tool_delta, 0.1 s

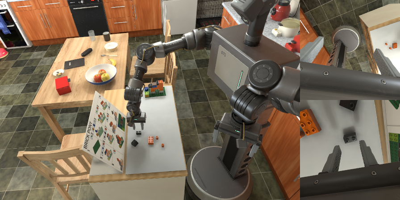R -155 1012 804, 0 100 0, -100 0 8, 41. L 233 617 393, 0 100 0, -86 0 52, 110. Base. Camera 1078, -6 69 72, 100 8 0

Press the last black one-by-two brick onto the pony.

R506502511500500496500 L499501500 B500500500
